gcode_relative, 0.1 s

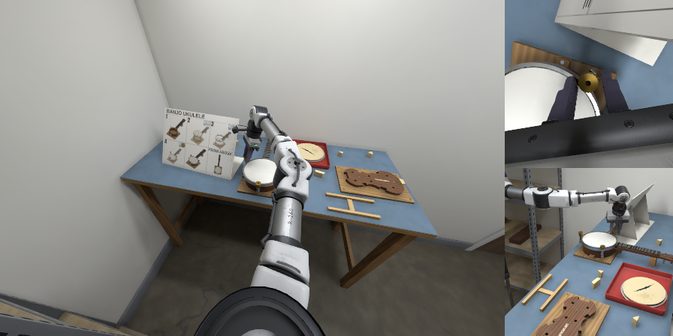R 914 98 94, -11 24 -96, 93 38 -1, 32. Base. Camera 254 8 608, 75 7 -66, 9 -100 0

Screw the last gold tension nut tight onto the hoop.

G91 G1 X0.0 Y0.0 Z0.0 A0.0 B0.0 C0.0 S0.2
